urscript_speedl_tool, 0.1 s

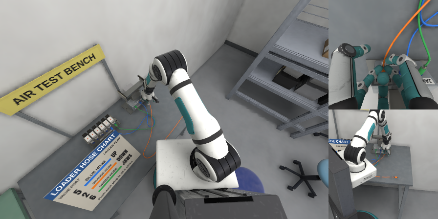R -146 886 586, -19 97 16, -98 -20 5, 44, tips 0 -59 146, 21 -7 147, 6 9 148, 12 -17 93, -9 -2 147. Base. Camera 1797, 0 88 48, 100 0 0

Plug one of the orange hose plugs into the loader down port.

speedl(in_tool([0.007, -0.002, -0.010, 0.00, 0.00, 0.00]), a=5)
rq_move(189)
set_thumb([0.000, 0.000, 0.000])
set_index([0.000, 0.000, 0.000])
set_middle([0.053, -0.010, 0.021])
set_ring([0.000, 0.000, 0.000])
set_little([0.011, -0.040, 0.003])
set_base([0.000, 0.000, 0.00])
